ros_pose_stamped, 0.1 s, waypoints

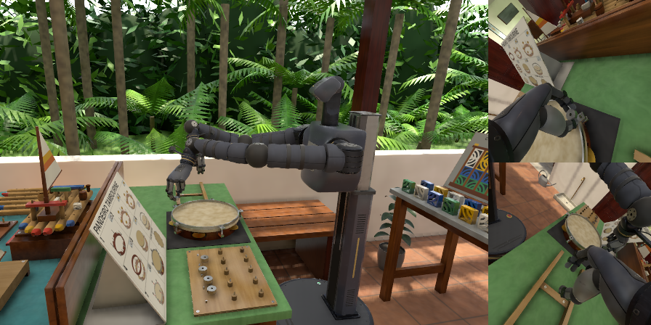R 596 -226 128, 0 0 -100, -20 98 0, 38, tips 15 20 124, 24 73 125, 6 73 125, -10 40 66, -22 39 59. L 701 34 94, 1 0 -100, -60 -80 0, 16, tips 14 -31 124, 23 -61 125, 6 -64 125, -10 -43 56, -22 -42 51. Base. Camera 652 1300 581, -17 -95 -26, -99 17 4
right_pose: {position: {x: 0.5964, y: -0.2255, z: 0.1283}, orientation: {x: 0.102, y: -0.995, z: 0.001, w: 0.000}}
right_gripper: {position: 0.0383}
right_thumb: {thumb_x: 0.0152, thumb_y: 0.0201, thumb_z: 0.1243}
right_index: {index_x: 0.0236, index_y: 0.0734, index_z: 0.1252}
right_middle: {middle_x: 0.0061, middle_y: 0.0734, middle_z: 0.1251}
right_ring: {ring_x: -0.0103, ring_y: 0.0400, ring_z: 0.0663}
right_little: {little_x: -0.0216, little_y: 0.0393, little_z: 0.0594}
left_pose: {position: {x: 0.7012, y: 0.0345, z: 0.0936}, orientation: {x: 0.949, y: -0.315, z: 0.003, w: 0.000}}
left_gripper: {position: 0.0163}
left_thumb: {thumb_x: 0.0144, thumb_y: -0.0313, thumb_z: 0.1242}
left_index: {index_x: 0.0235, index_y: -0.0610, index_z: 0.1247}
left_middle: {middle_x: 0.0061, middle_y: -0.0642, middle_z: 0.1248}
left_ring: {ring_x: -0.0099, ring_y: -0.0427, ring_z: 0.0561}
left_little: {little_x: -0.0220, little_y: -0.0420, little_z: 0.0509}
base: {forward: 0.0000, left: 0.0000, turn_left: 0.000}

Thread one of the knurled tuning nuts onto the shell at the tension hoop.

right_pose: {position: {x: 0.5964, y: -0.2256, z: 0.1282}, orientation: {x: 0.100, y: -0.995, z: -0.002, w: 0.003}}
right_gripper: {position: 0.0381}
right_thumb: {thumb_x: 0.0153, thumb_y: 0.0198, thumb_z: 0.1244}
right_index: {index_x: 0.0237, index_y: 0.0728, index_z: 0.1255}
right_middle: {middle_x: 0.0061, middle_y: 0.0737, middle_z: 0.1253}
right_ring: {ring_x: -0.0103, ring_y: 0.0401, ring_z: 0.0665}
right_little: {little_x: -0.0214, little_y: 0.0393, little_z: 0.0593}
left_pose: {position: {x: 0.7014, y: 0.0335, z: 0.0834}, orientation: {x: 0.948, y: -0.319, z: 0.003, w: 0.000}}
left_gripper: {position: 0.0014}
left_thumb: {thumb_x: 0.0146, thumb_y: -0.0408, thumb_z: 0.1218}
left_index: {index_x: 0.0234, index_y: -0.0578, index_z: 0.1237}
left_middle: {middle_x: 0.0060, middle_y: -0.0581, middle_z: 0.1227}
left_ring: {ring_x: -0.0100, ring_y: -0.0430, ring_z: 0.0561}
left_little: {little_x: -0.0216, little_y: -0.0420, little_z: 0.0508}
base: {forward: 0.0000, left: 0.0000, turn_left: -0.001}
